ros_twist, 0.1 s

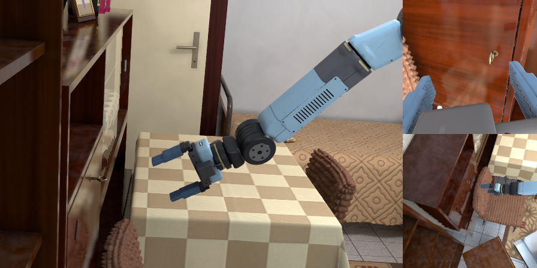R 727 420 1068, 63 62 -47, 20 45 87, 94. Camera -205 1377 1554, 63 -73 -27, -73 -67 8

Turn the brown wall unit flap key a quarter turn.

twist: {linear: {x: 0.142, y: 0.027, z: -0.054}, angular: {x: 0.62, y: -0.29, z: -0.09}}
gripper: {position: 0.094}
